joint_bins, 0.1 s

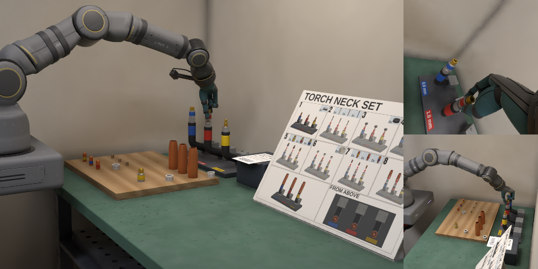R joints -13 54 -19 56 49 44 -53, 679 99 164, 1 2 -100, 85 52 2, 5, tips 9 27 105, 16 52 106, 6 37 59. Torso joints 570. Base. Camera -169 -1265 396, 51 84 -18, 86 -52 1

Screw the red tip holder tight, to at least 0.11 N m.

128 128 128 128 128 128 128 0 128 128 128 128 128 128 128 128 128 128 128 128 128
